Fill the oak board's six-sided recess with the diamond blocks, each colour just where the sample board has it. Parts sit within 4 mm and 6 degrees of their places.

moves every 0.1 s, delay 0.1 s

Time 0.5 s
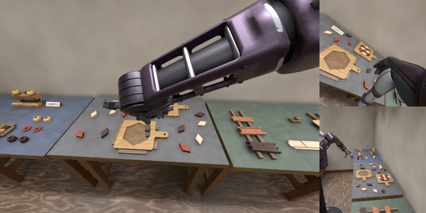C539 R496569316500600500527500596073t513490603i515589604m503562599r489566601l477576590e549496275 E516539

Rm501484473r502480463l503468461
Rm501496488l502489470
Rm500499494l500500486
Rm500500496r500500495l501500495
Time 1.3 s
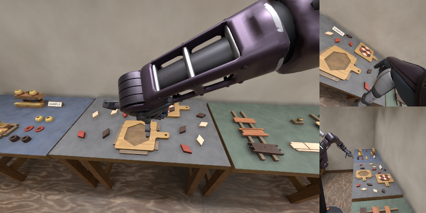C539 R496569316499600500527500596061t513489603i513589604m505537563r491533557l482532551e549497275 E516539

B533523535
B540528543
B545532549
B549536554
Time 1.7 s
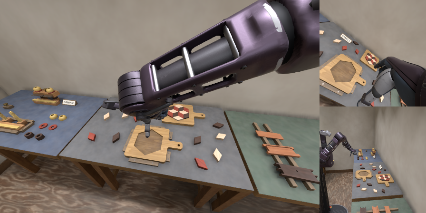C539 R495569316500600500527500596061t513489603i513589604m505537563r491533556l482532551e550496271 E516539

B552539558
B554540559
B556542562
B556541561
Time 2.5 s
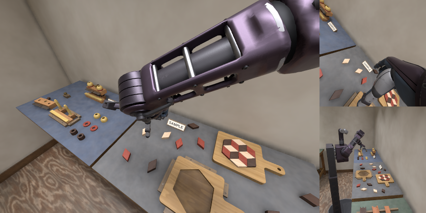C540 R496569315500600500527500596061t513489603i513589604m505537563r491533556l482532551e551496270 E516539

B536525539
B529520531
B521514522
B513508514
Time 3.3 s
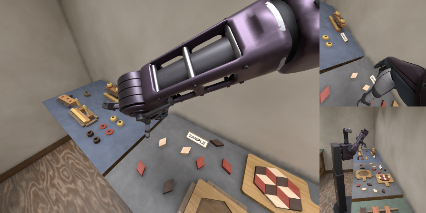C539 R496569316500600500527500596061t513489603i513589604m505537563r491533556l482532551e549496275 E516539

hold
hold
hold
hold
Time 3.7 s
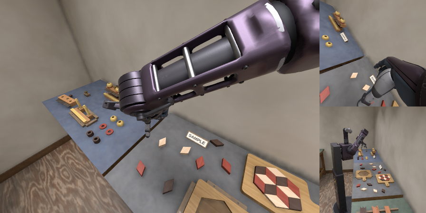C539 R496569316500600500527500596061t513489603i513589604m505537563r491533556l482532551e549496274 E516539

R499499499
R499495500e500495500
R499488500e500488500
R499480500e501481500
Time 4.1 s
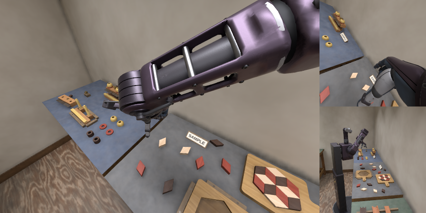C539 R496569316500600500527500596061t513489603i513589604m505537563r491533556l482532551e549497275 E516539

R499474499e501477499
R500472499e501476498
R500475499e501477499
R499477499e500478500
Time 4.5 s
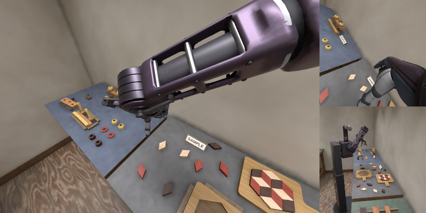C539 R496567316500600500527500596061t513489603i513589604m505537563r491533556l482532551e549497274 E516539

R499479500e499478501
R499479500e499477500
R499478500e500477500
R499477499e500478500
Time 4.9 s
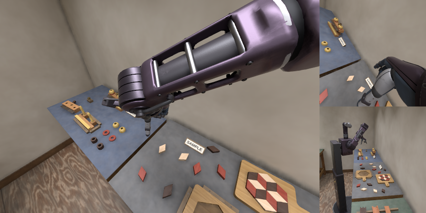C539 R496568316500600500527500596061t513489603i513589604m505537563r491533556l482532551e549497274 E516539

R499478499e500478501
R499484499e498479502
R499492500e498487502
hold
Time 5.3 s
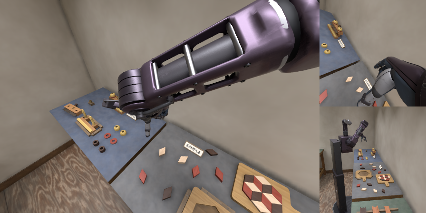C539 R496569316499600500527500596061t513489603i513589604m505537563r491533556l482532551e549497274 E516539

hold
hold
hold
hold
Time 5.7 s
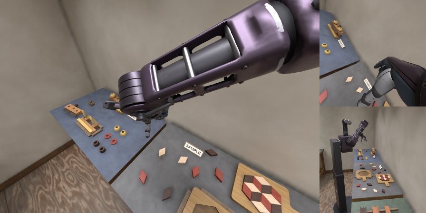C539 R496569316500600500527500596061t513489603i513589604m505537563r491533556l482532551e549496275 E516539

E496501
E478507
E448517
E414528
E384537
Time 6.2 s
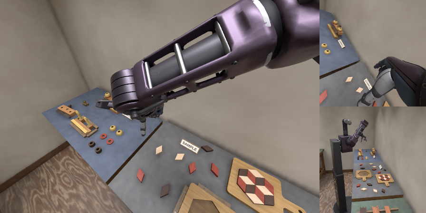C541 R489569315500600500519500598061t513489603i513589604m505537563r491533556l482532551e545496278 E512541

E366543
E362544
E373541
E397533
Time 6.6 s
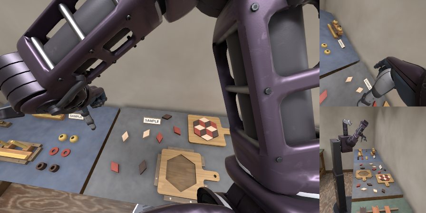C550 R448565300500600500467500595061t513489603i513589604m505537563r491533556l482532551e515492296 E482550

E432522
hold
hold
hold
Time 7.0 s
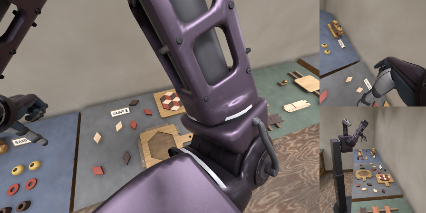C557 R427563278500600500436500577061t513489603i513589604m505537563r491533556l482532551e491490298 E461557

hold
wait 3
R500501498499500500500
R501503496495502499500
R503508493487505498500
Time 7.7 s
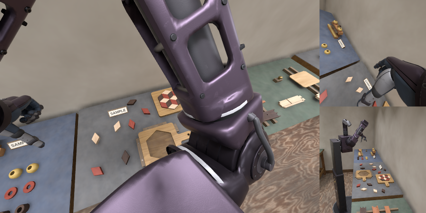C557 R427563276500600499435500576061t513489603i513589604m505537563r491533556l482532551e490490298 E460557

R504512488479509498500
R505515484470512497500e501518525
R505515480463516495500e502523530
R504512476456521493500e504531536
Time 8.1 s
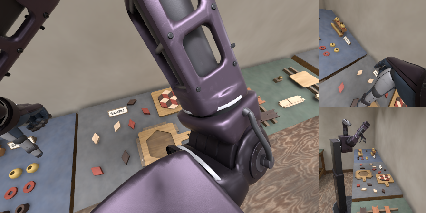C557 R428568271501596472444524579061t513489603i513589604m505537563r491533556l482532551e490495305 E460557

R501506474449526492500e506539540
R496499478444531490500e510547542
R490492486439536487500e514555543
R483487501436541483500e519561540
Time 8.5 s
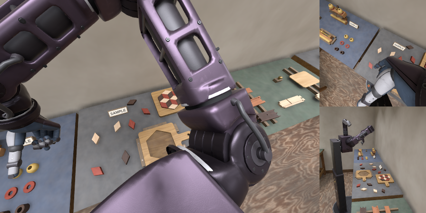C557 R428569260490557418476578557061t513489603i513589604m505537563r491533556l482532551e492510320 E460557

R477487519435546479500e524565535
R472494541432550475500e532570531
R473507563433552472500e538570524
R478528583433554468500e545571517
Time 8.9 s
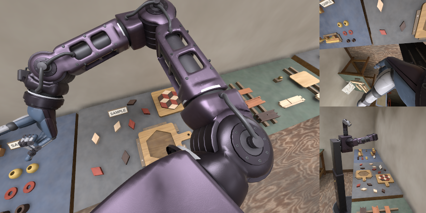C557 R418563266440487421514595474061t513489603i513589604m505537563r491533556l482532551e501535334 E460557

R491552594435554465500e550567509
R508577599436555462500e554560502
R529596594439553461500
R550609582443551461500
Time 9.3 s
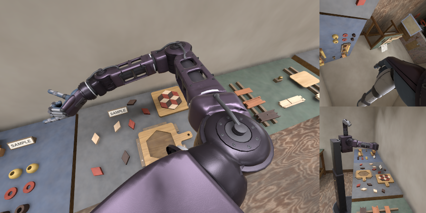C558 R412582306400493503495528404061t513489603i513589604m505537563r491533556l482532551e520561339 E460557

R570611568445550461500
R585589553447549464500
R591564539450548469500
R590546524455545473500e554494486
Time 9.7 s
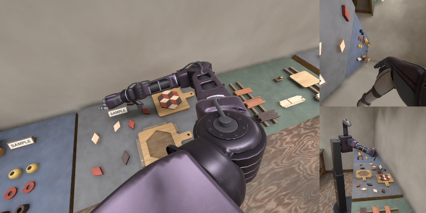C558 R439626337436563543431477431061t513489603i513589604m505537563r491533556l482532551e542575335 E460557

R584535512460540476500e548492485
R573525502467534480500e539489487
R559517497474528484500e529488490
R544511495481521488500e521490492
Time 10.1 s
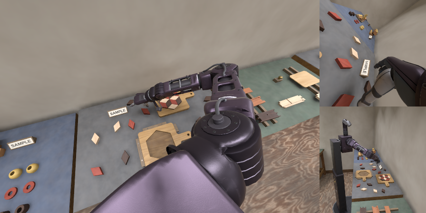C558 R474642343484597519401485494061t513489603i513589604m505537563r491533556l482532551e561572329 E460557

R529506495487514491500
R515502497493508495500
hold
hold
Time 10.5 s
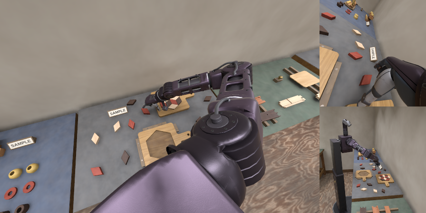C557 R489646341500600500402500518061t513489603i513589604m505537563r491533556l482532551e568568327 E460557

hold
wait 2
R498500498
hold
hold
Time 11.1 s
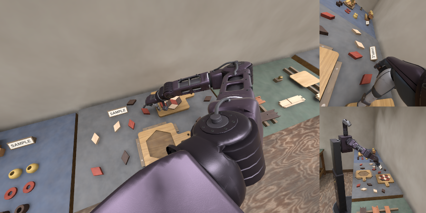C558 R489646341500600500402500519061t513489603i513589604m505537563r491533556l482532551e568568327 E460557

hold
R497500500t500507501i500493501
R494502503500499500500t500511498i500489497
R490505507500495500500t500512495i500486491
R486509509500490499500t500510491i500494494
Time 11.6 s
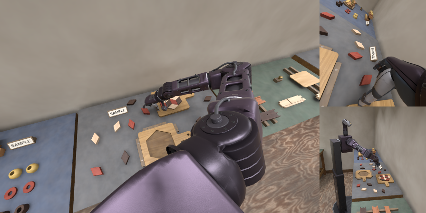C557 R487646342500600500402500518051t513496604i513581605m505537563r491533556l482532551e567569328 E460557

R482514512500483499500t500504494i500497494
R481519514500476499500t500504495i500499498
R482523513501472500500t500506500i500492498m500500499r500501499l501501499
R484526510501471501500t500501498i500498498m501500500
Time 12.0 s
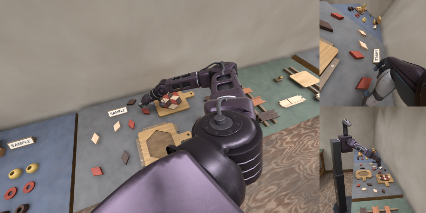C558 R482652347501600499400501496037t513505596i513573596m505537563r491533556l482532551e557572331 E460557

R489525505500475501500t500505500i500495500m500500499r500500499
R493522502500479501500t500512498i501490498m500500497r500500497l500500498
R497517501501484500500t500501500i500499499m499500500r500499500l500499500
R499512500501489500500t500504500i500496498m500500499r500500499l500500499
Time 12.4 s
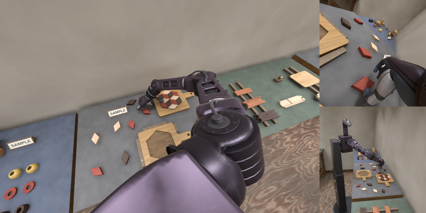C558 R477662349500600499408500462027t513512595i513566595m505537561r492534555l482533549e544583331 E460557

R500506499501494500500t500493497i499508498m500500502r500500502l500500501
R500503499t500494498i500507500l500500501
Ri500507500
hold
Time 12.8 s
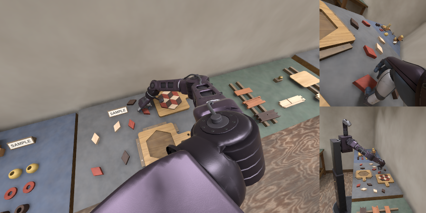C558 R476665350500600500412500452030t513510593i513569593m505537562r492534555l482533549e540586330 E460557

hold
hold
R500499499
hold
R500499499
hold
R500499499
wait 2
R500508499t500502498i500498499
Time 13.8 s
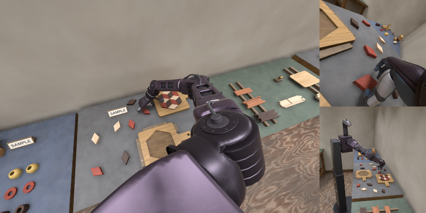C558 R477665350500600500412500452034t513507593i513572593m505537562r492534556l482533550e540586330 E460557

R501516500t500504499i500495500r500500499
R501515499t500501498i500498498r500500499
R500507499t500503499i500497499
R500502499t500507499i500494498m500500497r500500498l500500498
